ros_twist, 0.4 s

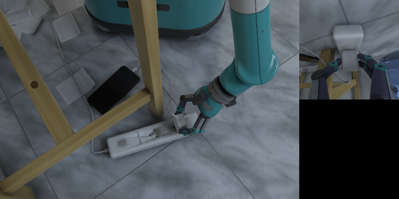R 499 140 60, 33 -55 -77, 88 47 4, 33, tips 0 -22 121, 10 25 123, -10 25 123. Camera 722 144 688, -39 -14 -91, -18 98 -7

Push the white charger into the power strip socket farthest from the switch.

twist: {linear: {x: -0.009, y: 0.020, z: 0.027}, angular: {x: 0.00, y: 0.00, z: 0.00}}
gripper: {position: 0.049}
thumb: {thumb_x: 0.000, thumb_y: -0.024, thumb_z: 0.003}
index: {index_x: 0.000, index_y: 0.019, index_z: 0.001}
middle: {middle_x: 0.000, middle_y: 0.019, middle_z: 0.001}
